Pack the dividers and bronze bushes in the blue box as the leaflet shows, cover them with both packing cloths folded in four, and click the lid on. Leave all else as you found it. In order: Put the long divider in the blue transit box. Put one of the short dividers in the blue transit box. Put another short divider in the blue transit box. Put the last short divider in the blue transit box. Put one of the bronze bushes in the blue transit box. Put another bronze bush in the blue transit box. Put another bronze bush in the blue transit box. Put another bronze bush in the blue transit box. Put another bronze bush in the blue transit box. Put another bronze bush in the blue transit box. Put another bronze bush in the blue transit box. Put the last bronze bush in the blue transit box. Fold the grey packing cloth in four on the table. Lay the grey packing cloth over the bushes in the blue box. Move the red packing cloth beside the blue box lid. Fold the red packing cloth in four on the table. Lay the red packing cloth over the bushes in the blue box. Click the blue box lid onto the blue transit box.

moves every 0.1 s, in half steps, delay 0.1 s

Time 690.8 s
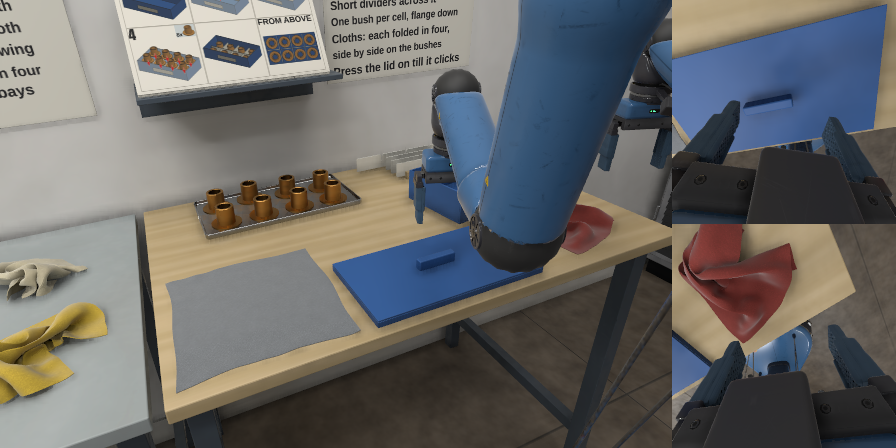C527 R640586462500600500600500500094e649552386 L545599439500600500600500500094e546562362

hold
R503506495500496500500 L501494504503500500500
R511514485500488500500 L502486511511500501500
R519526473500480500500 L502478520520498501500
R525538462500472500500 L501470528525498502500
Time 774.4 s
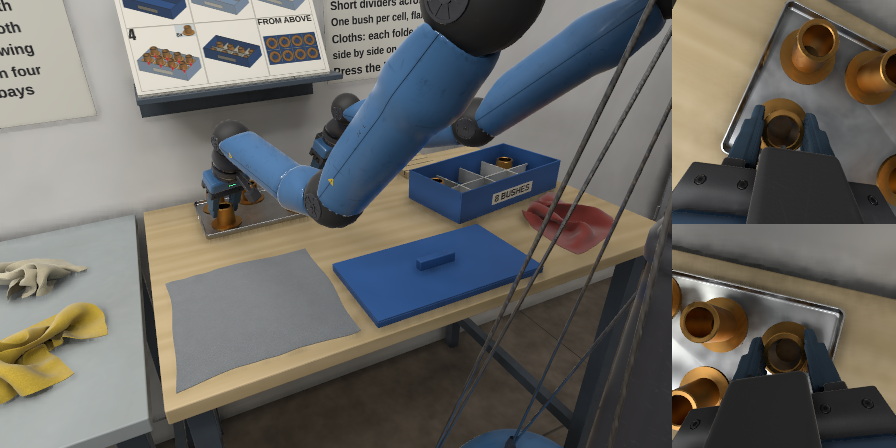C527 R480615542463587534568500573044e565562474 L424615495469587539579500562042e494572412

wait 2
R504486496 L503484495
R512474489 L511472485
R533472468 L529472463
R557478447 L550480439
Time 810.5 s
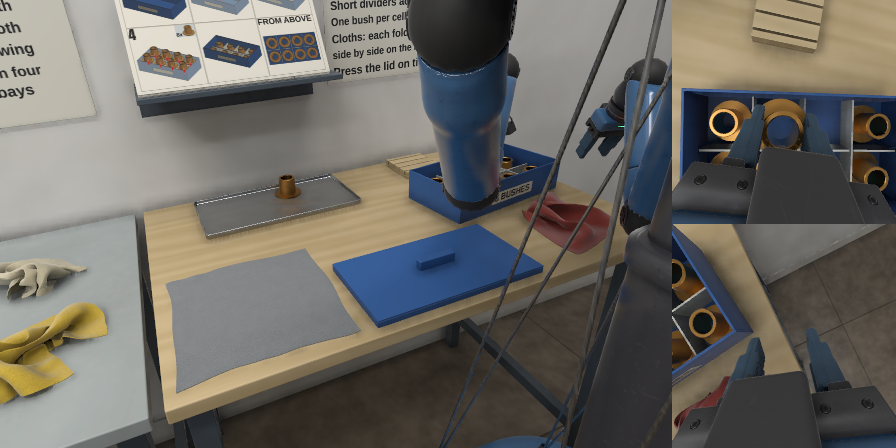C527 R652599519494587549599500513048e636598431 L572595527481587546592500539042e554580435

L500538500
L499544499
L500544497
L500542497
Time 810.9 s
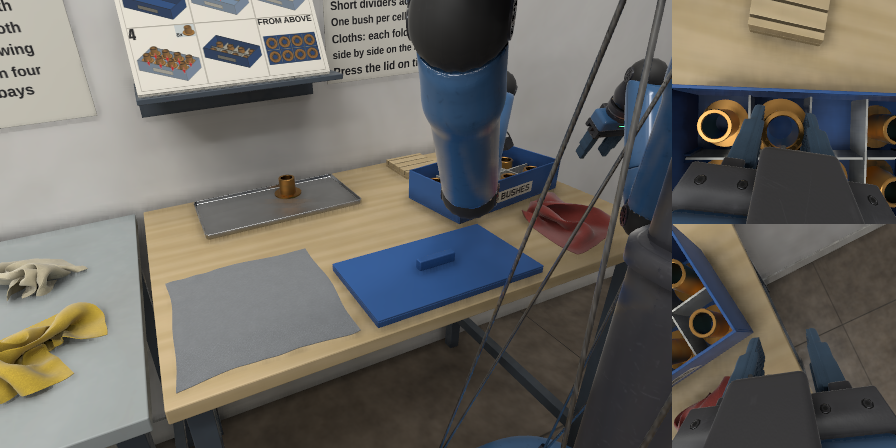C527 R652599519494587549599500513048e636598431 L572605528481587546592500539042e553582432

L501540499
L501530499
L500518497
L499514499
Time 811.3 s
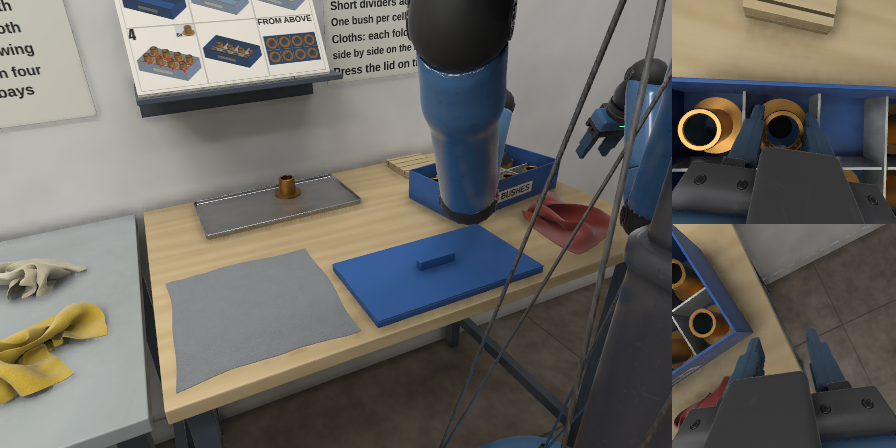C527 R652599519494587549599500513048e636598431 L572613528481587546592500539042e552584430

L499510499
L501504499
L501500499
L501500499500500500500
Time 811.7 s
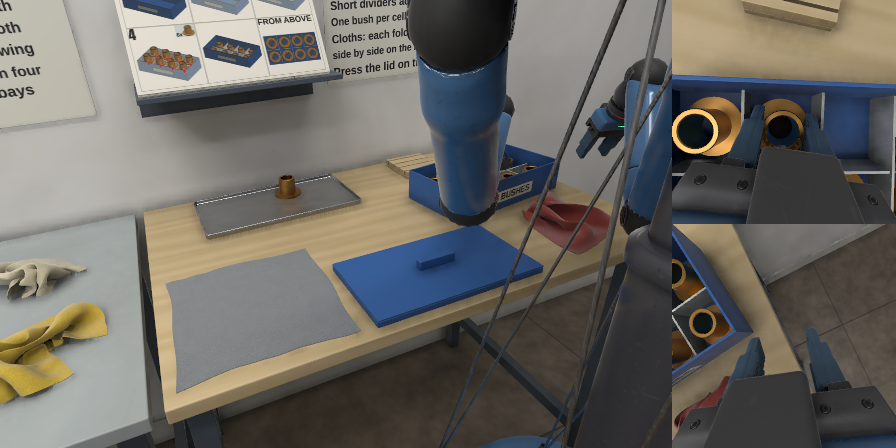C527 R652599519494587549599500513048e636598431 L572614528480586546592500539042e552584430

R500500500
L500502500500500500514
L500502500501500499506
hold
hold
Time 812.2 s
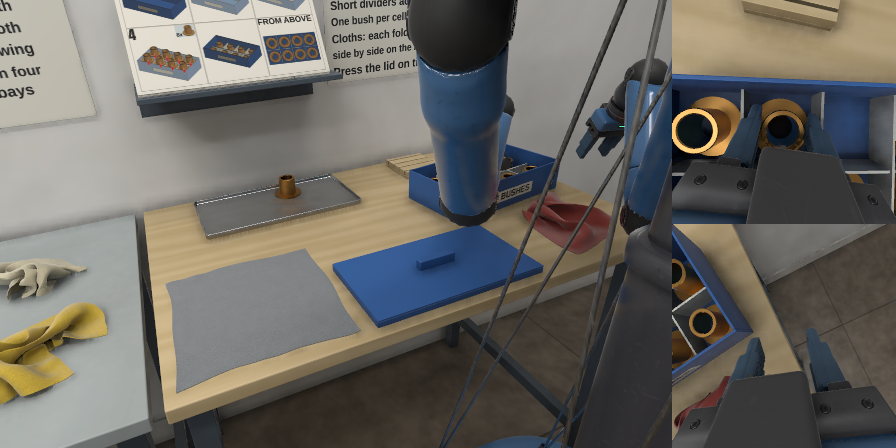C527 R652599519494587549599500513048e636598431 L572614528481586547592500539056e552584430

hold
hold
hold
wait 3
L499478499
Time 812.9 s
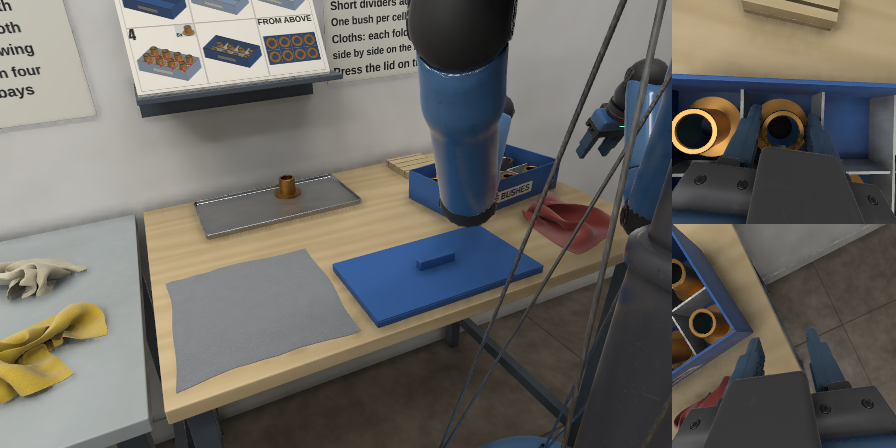C527 R652599519494587549599500513048e636598431 L572615528481586547592500539048e552584430

L499456499
L500432500
L496420498
L475434496
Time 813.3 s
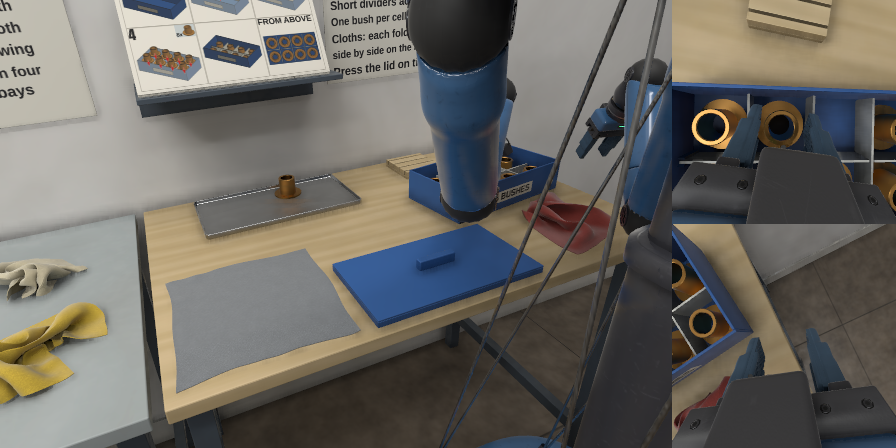C527 R652599519494587549599500513048e636598431 L572601527481586547592499539048e553582433

L450458491499500501503
L428480489
L413494486500498500504
L408502483
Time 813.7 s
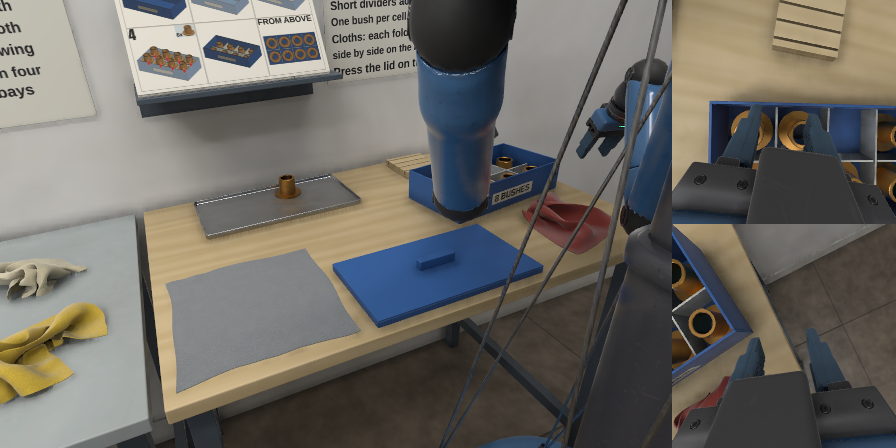C527 R652599519494587549599500513048e636598431 L557595525481586546592500539053e547584432

L408502483
L409502485500498500500
L409502485
L409500485
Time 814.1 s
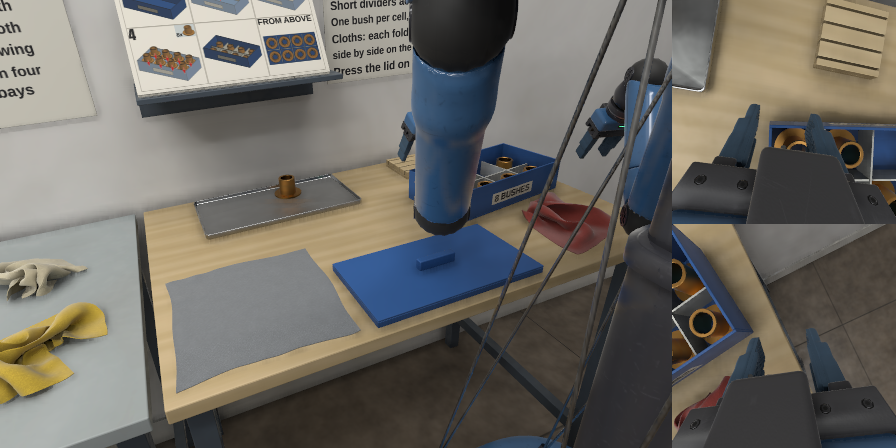C527 R652599519494587549599500513048e636598431 L536596521481587546592499540052e538588428

L409500485499498501504
L409502485
L409502485501498501505
L409500485
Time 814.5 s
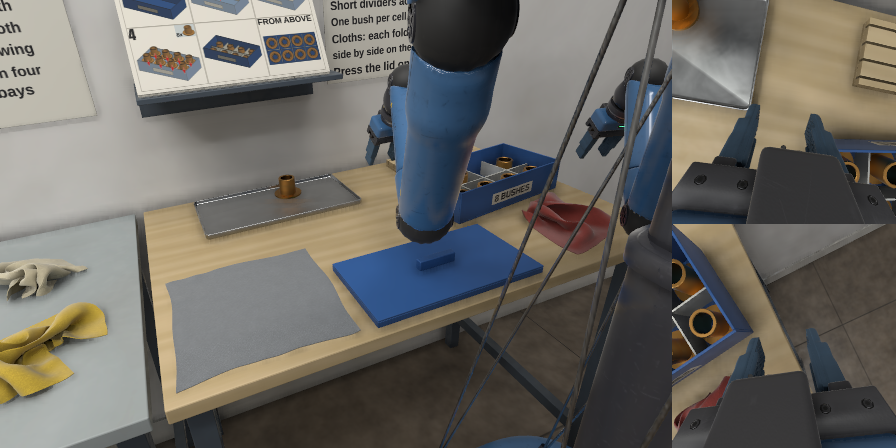C527 R652599519494587549599500513048e636598431 L516596518480586546591500541052e530589425

L409500485500498500506
L410502483
L410502483
L409500485
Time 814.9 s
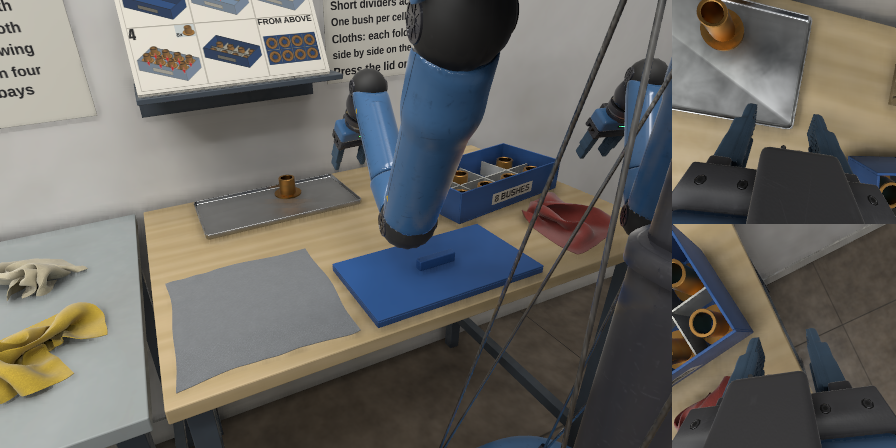C527 R652599519494587549599500513048e636598431 L495596515480587546591499541058e523590423

L409500485499498501503
L409504487
L413510492500498500500
L428522503
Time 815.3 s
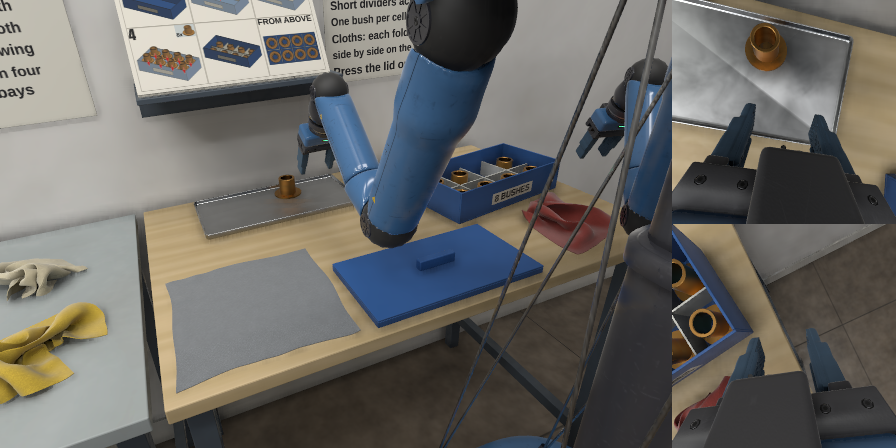C527 R652599519494587549599500513048e636598431 L475598512479587545591500542061e515588423

L447536515
L466546528
L475548538
L477540547
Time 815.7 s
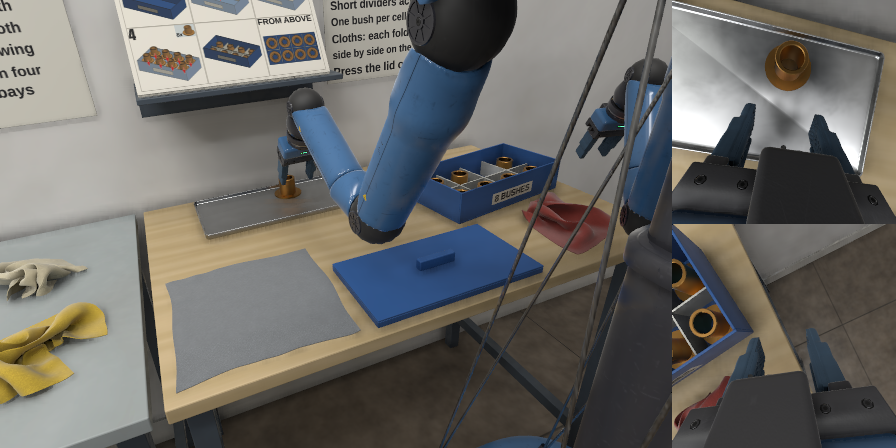C527 R652599519494587549599500513048e636598431 L466607518479587545591500542061e511587425

L477530552
L478522554
L479514551501500501500
L480510544
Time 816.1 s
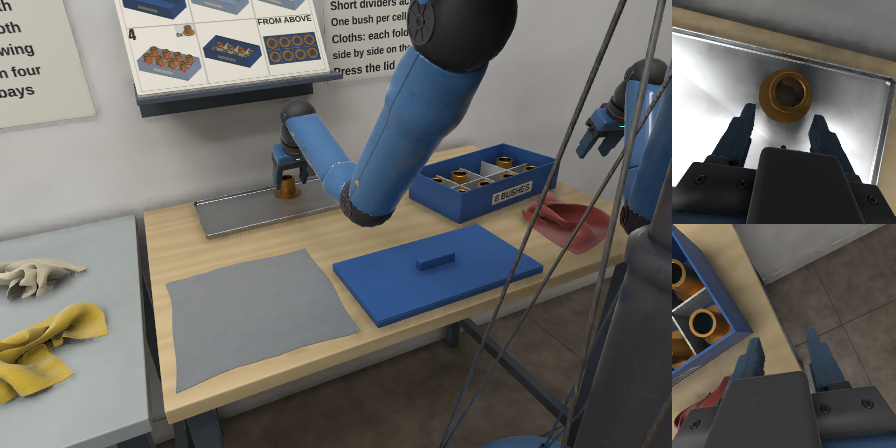C527 R652599519494587549599500513048e636598431 L460613529479587545591500542061e507581433

L486508536
L491504526
L493502519
hold
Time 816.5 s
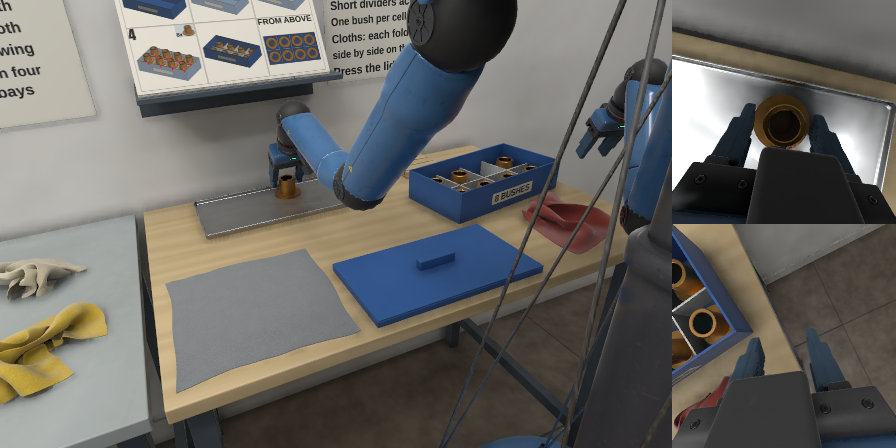C527 R652599519494587549599500513048e636598431 L458614536479587545591500542061e505576438

hold
L500500500
hold
L500498500500500500460
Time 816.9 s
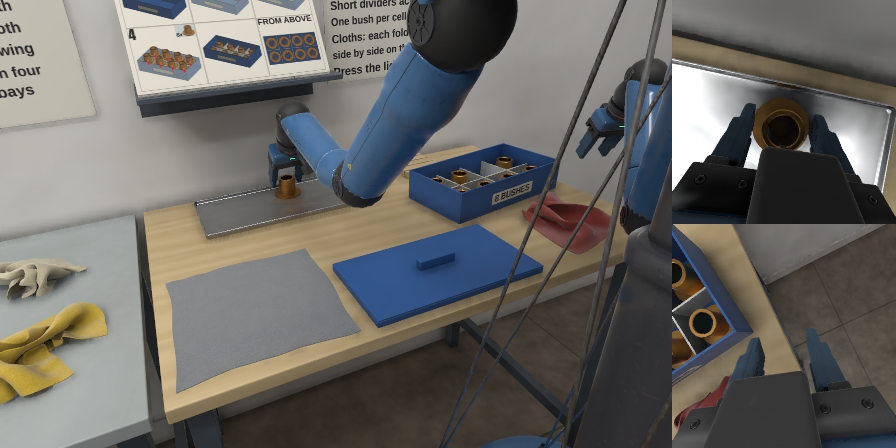C527 R652599519494587549599500513048e636598431 L457615536479587545591500542061e505576438

L500498500500500500460
L500498500500500500460
L500500500500500500460
L500500500500500500460
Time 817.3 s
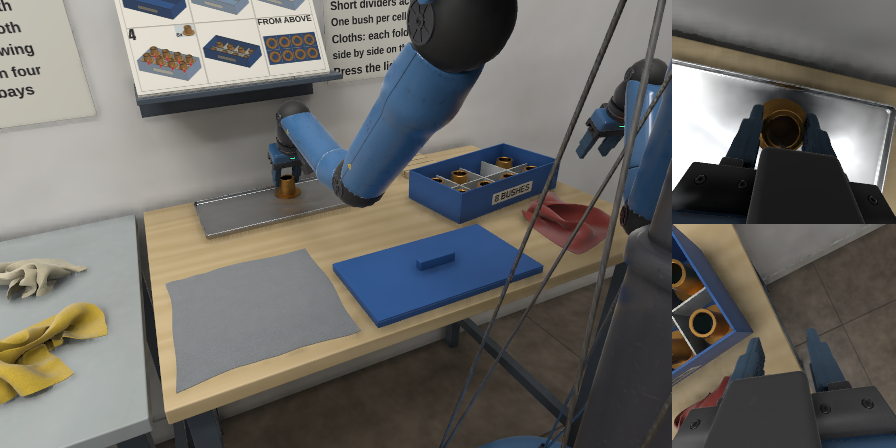C527 R652599519494587549599500513048e636598431 L458615536479587545591500542043e505576438

L500500500500500500490
L500500500500500500490
L500500500500500500490
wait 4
L503486495
L507474483
L519472459
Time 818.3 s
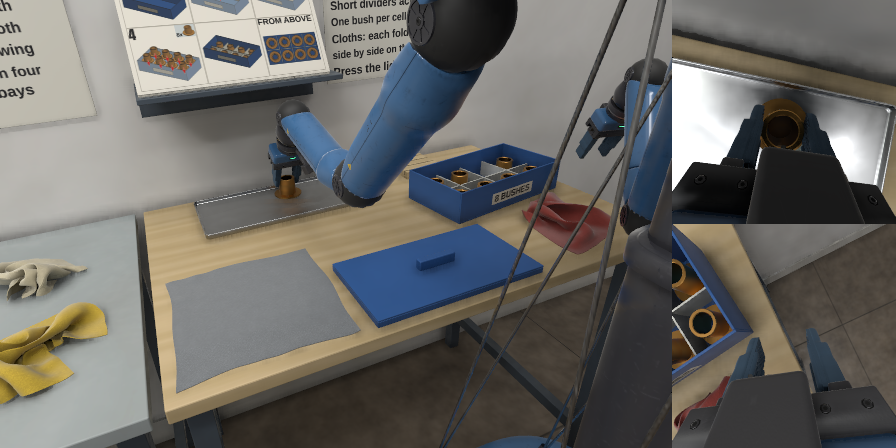C527 R652599519494587549599500513048e636598431 L458613535479587545591500542044e505577437

L532478431
L537476421
L534470427
L531456438
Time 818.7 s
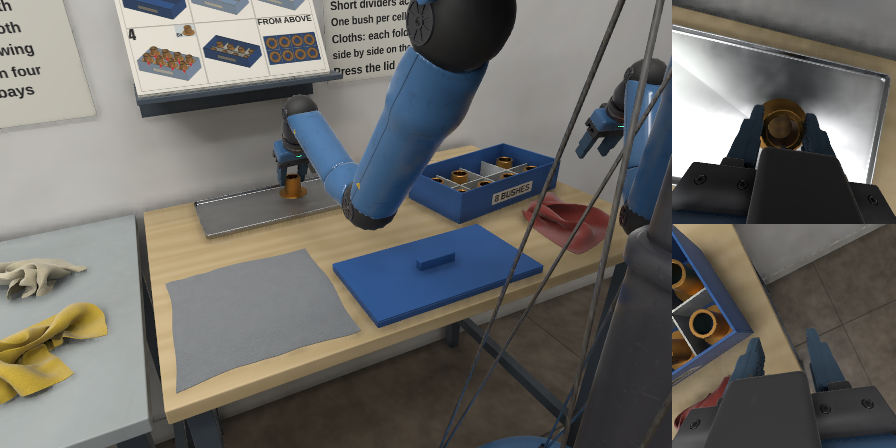C527 R652599519494587549599500513048e636598431 L465608521479587545591500542044e511586426

L527442449
L535442464
L545452476
L561466491
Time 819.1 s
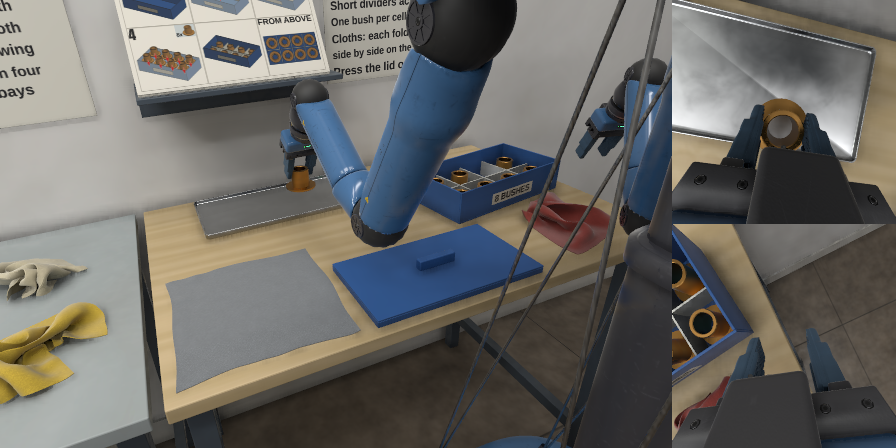C527 R652599519494587549599500513048e636598431 L472597510479587545591500542044e514589423

L575478506
L584486516
L588494521
L588496524501502499500
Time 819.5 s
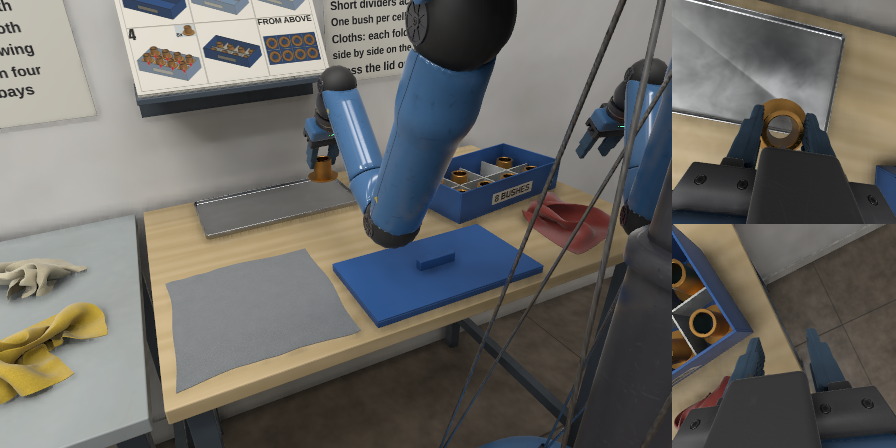C527 R652599519494587549599500513048e636598431 L489593512479587545590500543044e521589424

L588496521
L588496521500502500500
L588496521
L588496521
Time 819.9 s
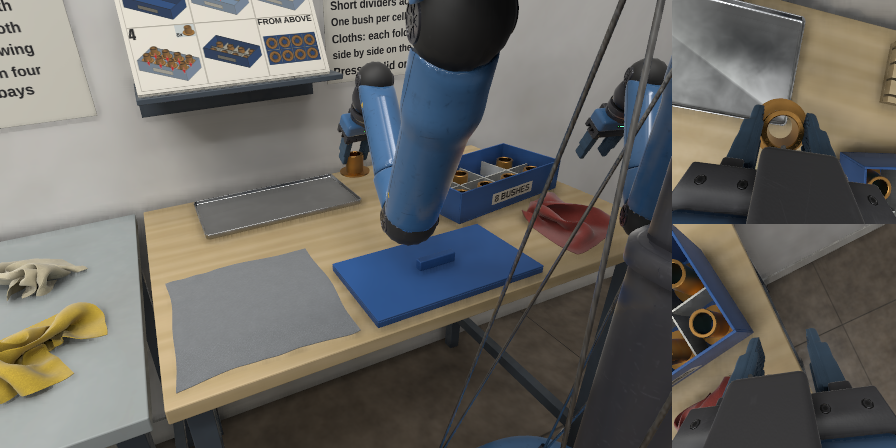C527 R652599519494587549599500513048e636598431 L508593517479587545591500541044e528589426

L587496522
L587496522
L588496521500502500500
L588494521
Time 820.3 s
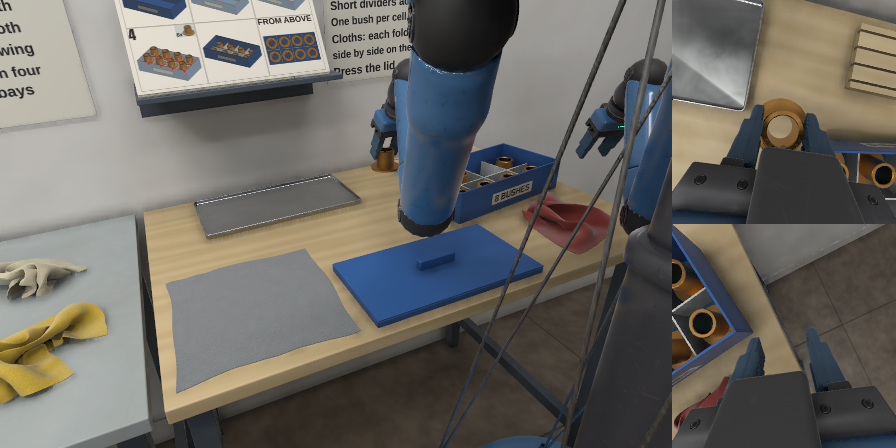C527 R652599519494587549599500513048e636598431 L528593522479587545591500541044e536586430

L587496519501502499500
L588496521
L588496521
L588494521500502500500
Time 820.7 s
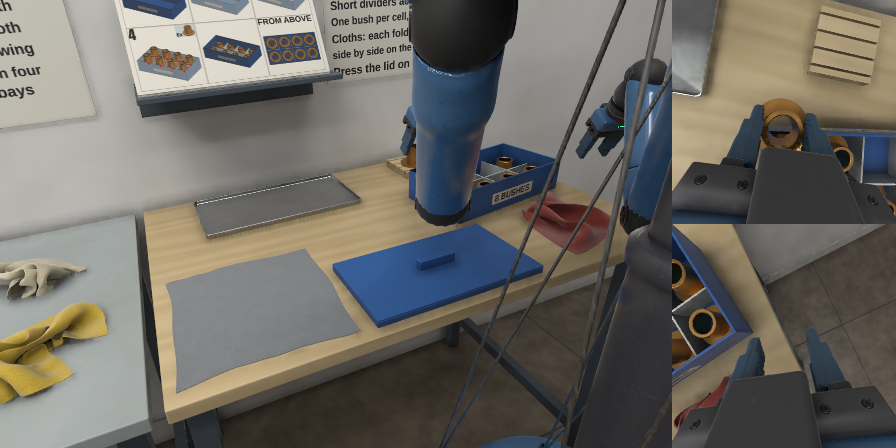C527 R652599519494587549599500513048e636598431 L547593527480587546591500541044e545583434

L587496519
L587496519
L588496521
L587494522
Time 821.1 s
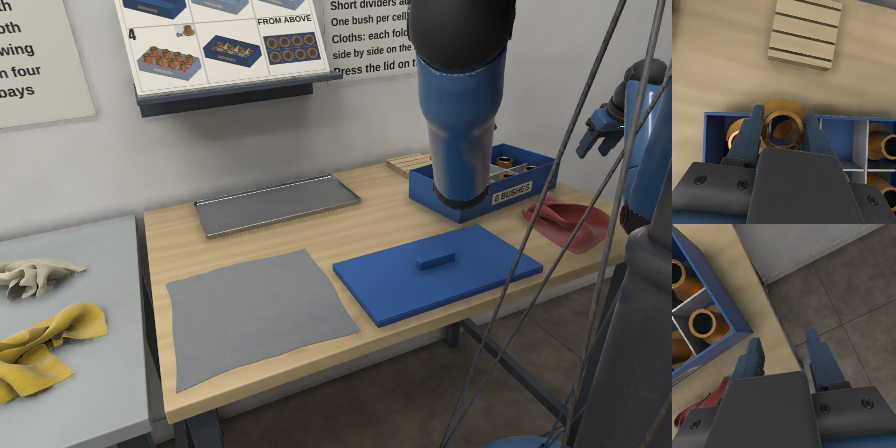C527 R652599519494587549599500513048e636598431 L567593532480587546592500540044e554577439

L584494519501502499500
L574494517
L561496515
L546496510
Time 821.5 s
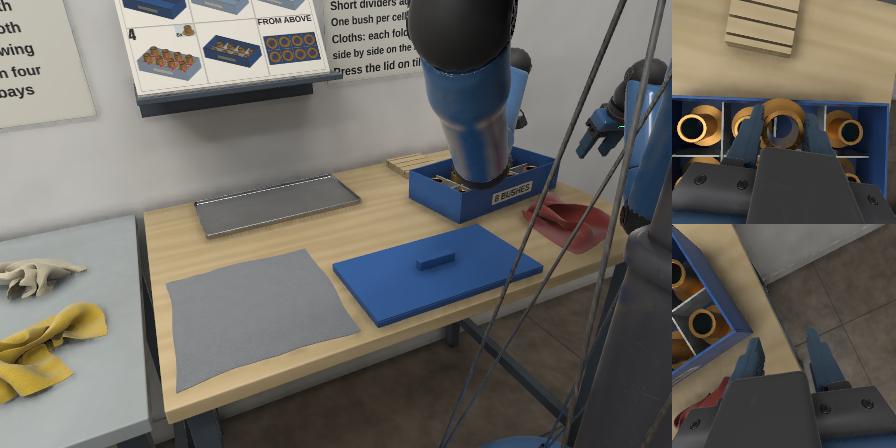C527 R652599519494587549599500513048e636598431 L585593537480586546592500539044e563570444

L531496505
L515496502500502500500
hold
L499496499
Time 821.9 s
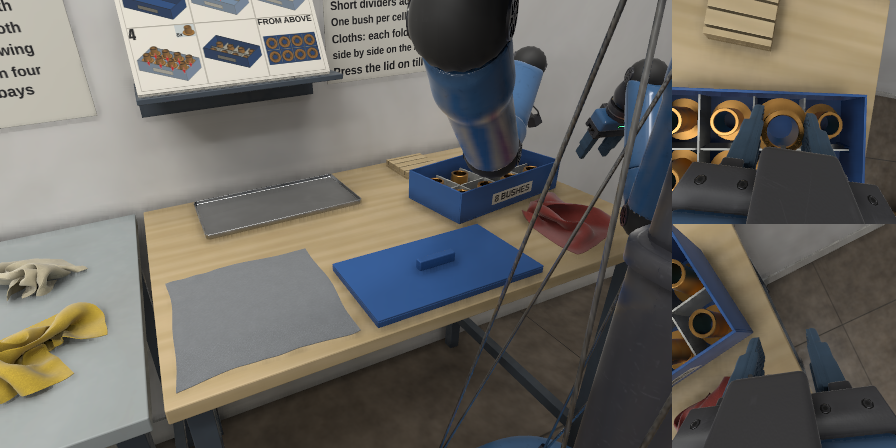C527 R652599519494587549599500513048e636598431 L590593538480587546592500539044e565567445

hold
hold
L500506500
L500518500
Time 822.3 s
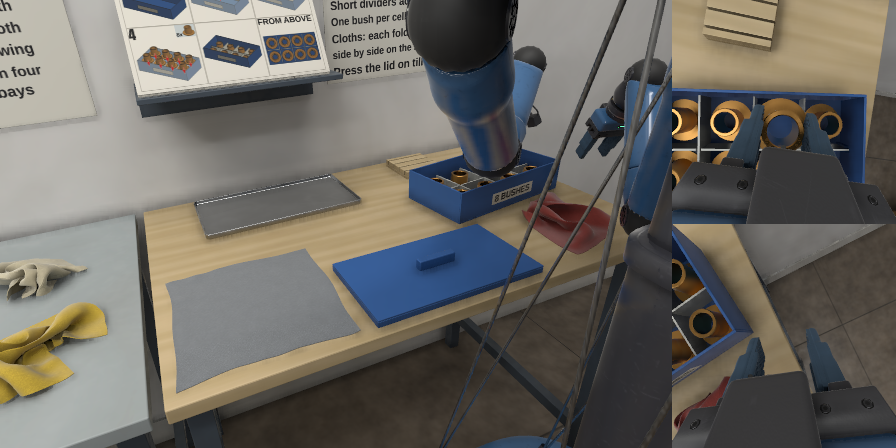C527 R652599519494587549599500513048e636598431 L590593538481586546592500539044e565568445

L499530499
L499540499
L500542500
L500542500
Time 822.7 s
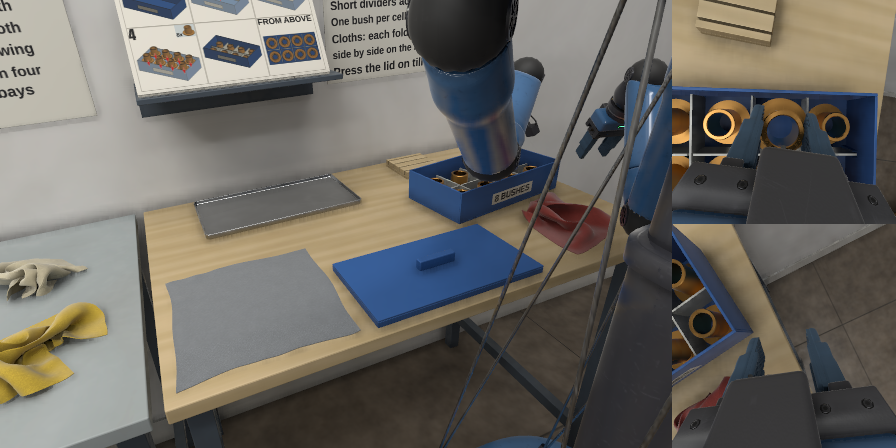C527 R652599519494587549599500513048e636598431 L590601538481586546592500539044e564570443

L500542497
L500540497
L501530499
L500520497
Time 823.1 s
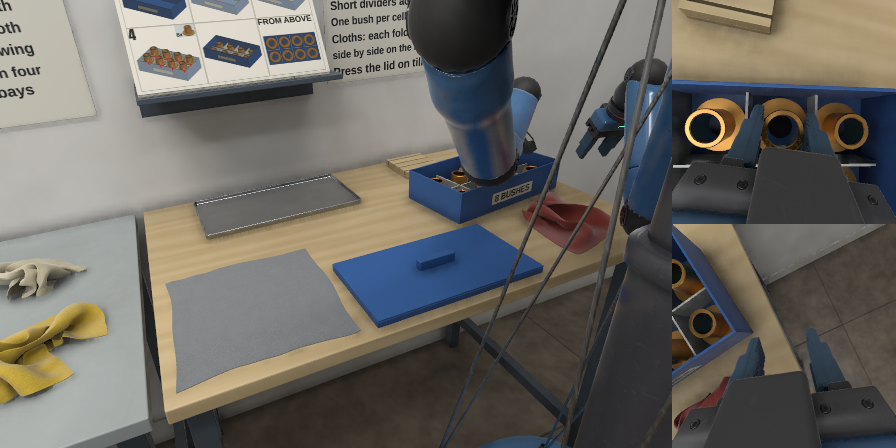C527 R652599519494587549599500513048e636598431 L590611538481586546592500539044e563571442

L500514497
L499510499
L500504500
hold
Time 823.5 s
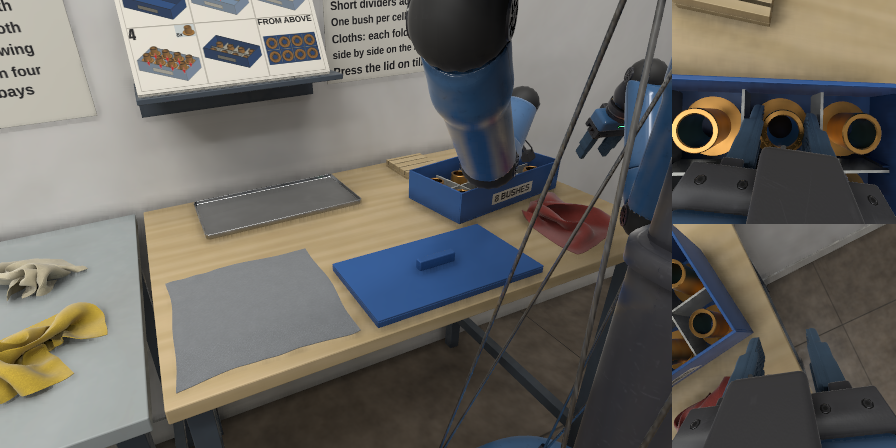C527 R652599519494587549599500513048e636598431 L590614538481587546592500539044e563571442

hold
L499502499500500500515
L499502499500500500505
hold
hold
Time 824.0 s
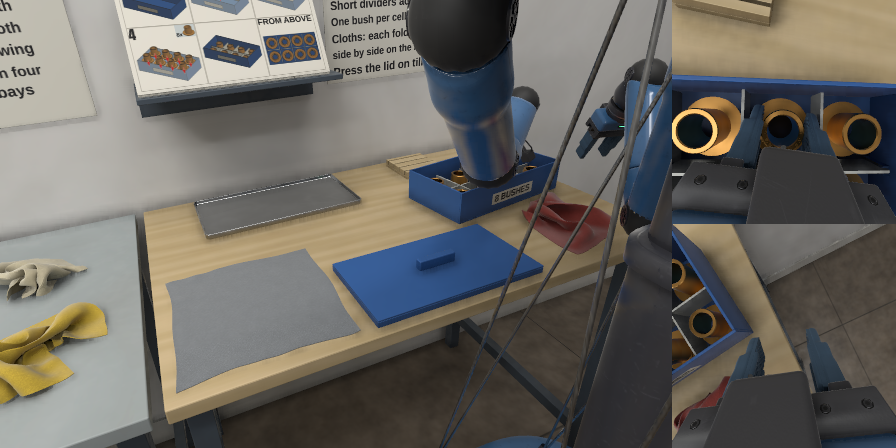C527 R652599519494587549599500513048e636598431 L590614538480587546592500539049e563571442

L500500500
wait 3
R500496500 L500496500
R500488500e499486499 L500486500e500486500
R500474500e499472496 L500474500e500472500
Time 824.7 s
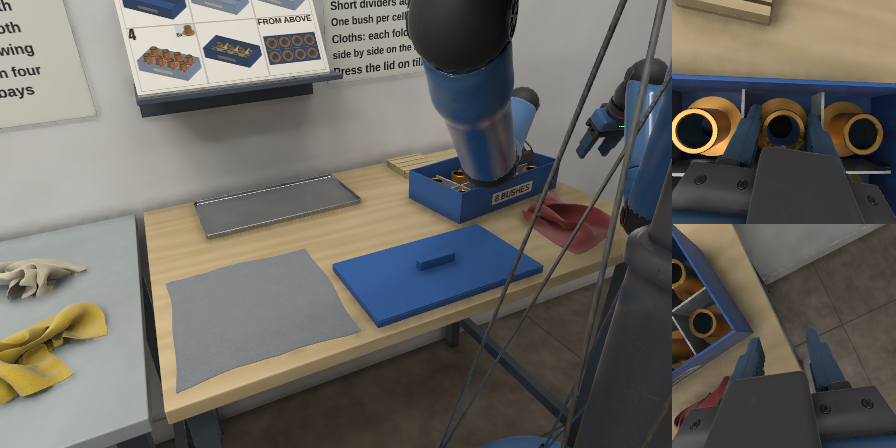C527 R652598519494587549599500513048e636597431 L590614538481587546592500539049e563570442

R500462500e500462497 L500462500e500462500
R500454497e500460503 L500454497e500460500
R499448499e504458507 L500448497e500458500
R500452500e501458504 L500454500e500458500
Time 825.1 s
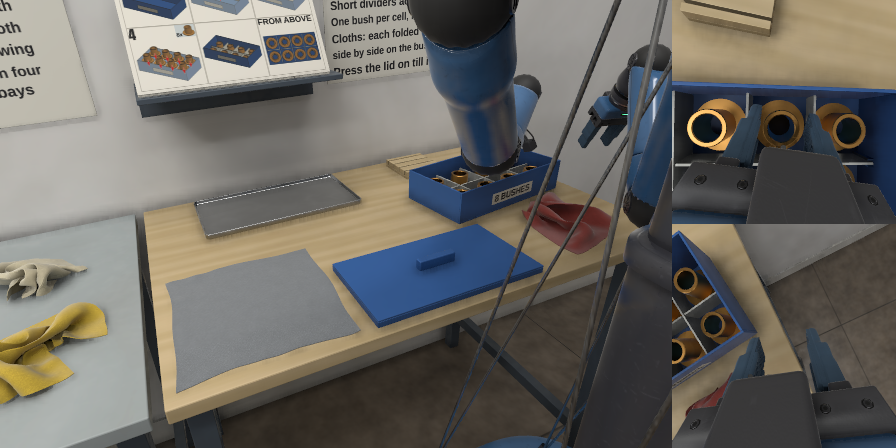C527 R652589519494587549599500513048e637588432 L590605538481586546592500539049e563561442

R500456500e501460501 L500456500e500458500
R500462500e500460497 L500460500e500460500
R500462500e500460497 L500462500e500460500
R499458499e500460500 L500458500e500460500
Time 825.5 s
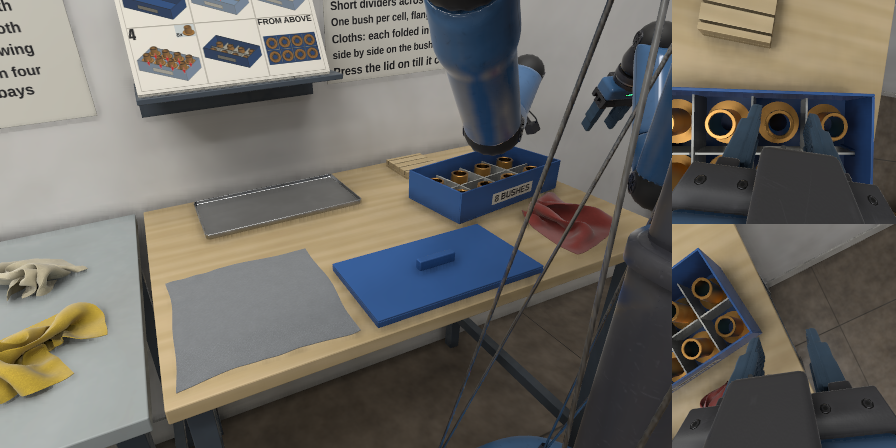C527 R652579519494587549599500513048e637579432 L590595538481587546592500539049e563552442

R500458500e500460500 L500458500e500460500
R500462500e500460497 L500462500e500460500
R500462500e500460497 L500462500e500460500
R500460500e499460499 L499460499e500460500
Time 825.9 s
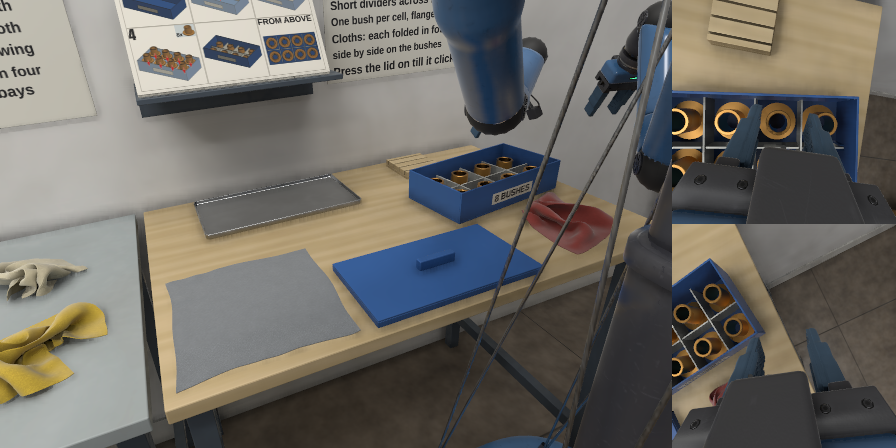C527 R652570519494587549599500513048e637570432 L590586538481587546592500539049e563543442

R500458500e500460500 L499458499e500460500
R500462497e499460496 L500462500e500460500
R500474497e496462490 L500474500e500462500
R500488500e498478491 L500488500e499480499
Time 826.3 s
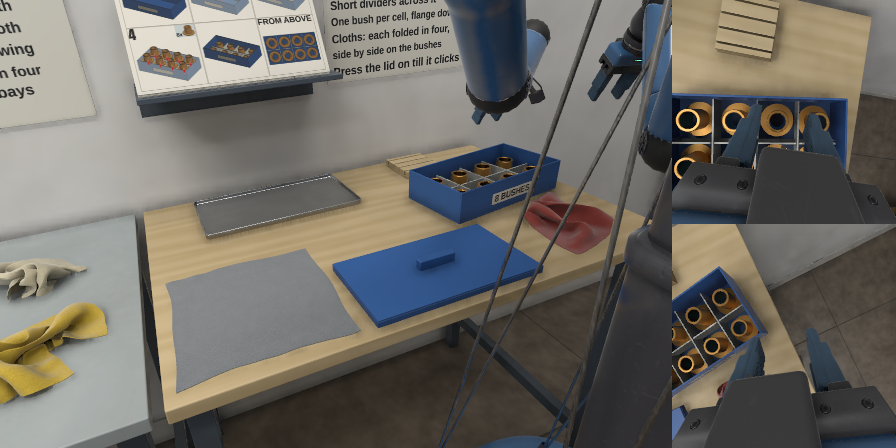C527 R652562519494587549599500513048e636561431 L590578538481586546592500539049e563534442

hold
hold
hold
L500498500
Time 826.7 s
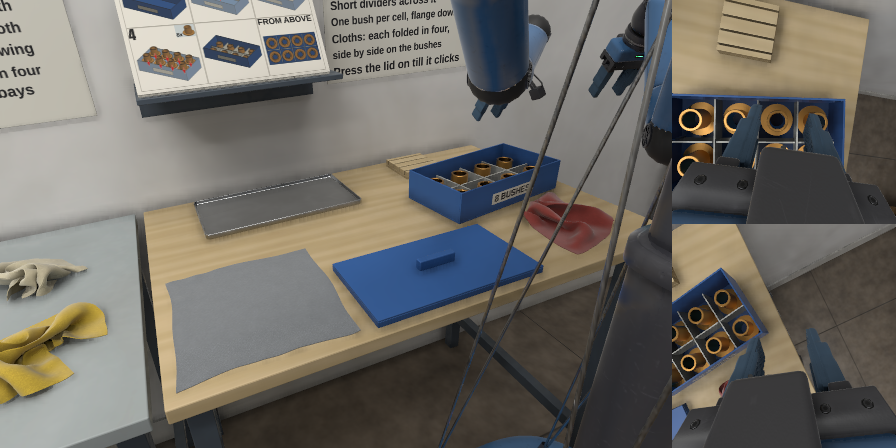C527 R652561519494587549599500513048e636560430 L590577538481586546592500539049e563534442

hold
R492502497500496500500 L493500493499504501500
R482506495497488497500 L484502485496510501500
R469512492496480493500 L472508477494518502500
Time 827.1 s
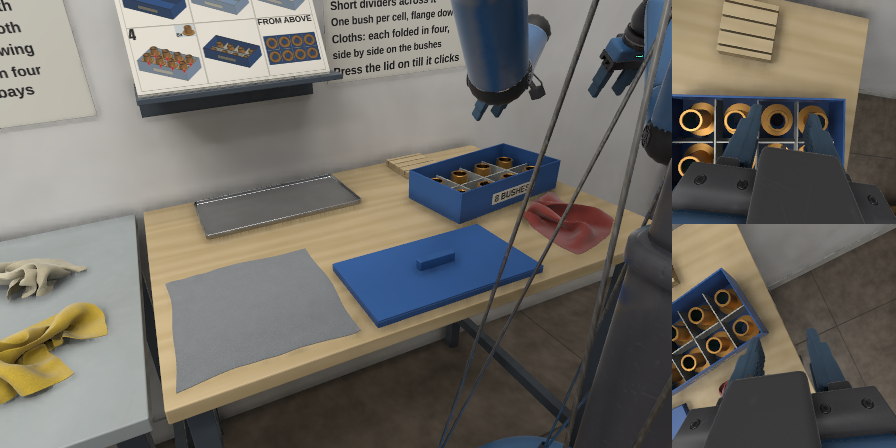C527 R651562519493587549599499515048e636560430 L589577537481587546593501536049e561536440

R458520492495472491500 L461510471493526504500
R451522490495468491500 L457512466490528504500
R451522490495468491500 L455512465490528504497
R453522489495468491500 L455514465490528504497
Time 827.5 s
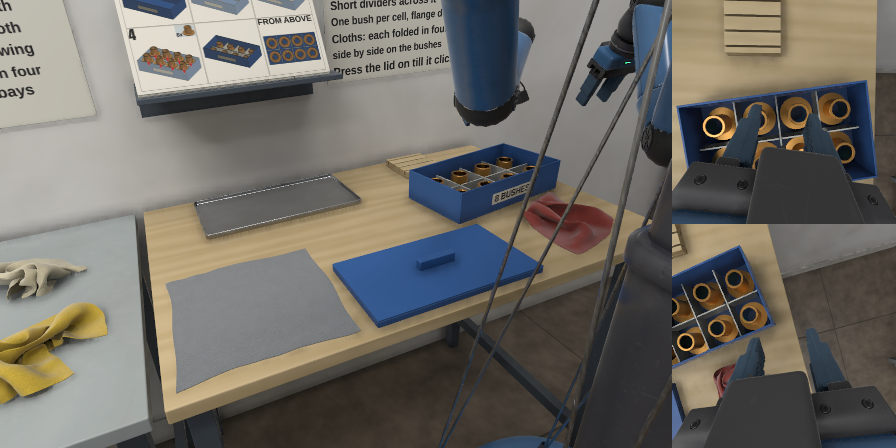C527 R642566517489589544593494536048e634561427 L581580531488589543598505517049e554544433

R454522490495468491497 L457514463490528506500
R454522490495468491500 L457514463490528506500
R454522490493468493500 L455514465490528504500
R454522490493468493500 L455512465490528504500
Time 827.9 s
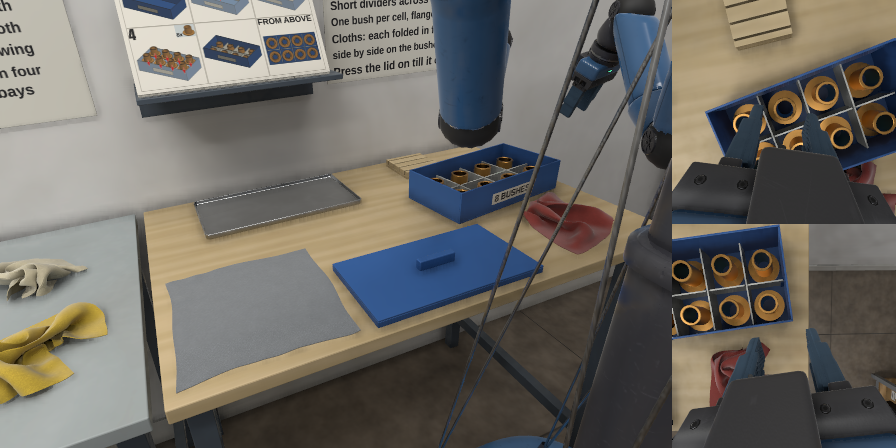C527 R631572515486592537581489558048e633561426 L571583523494592538599509495046e547549427

R452522491495468491500 L455512465490528504500
R453522489494468490500 L455514465490528504500
R455520489494468490500 L457514463490528506500
R454522490495468491500 L457512463490530506500
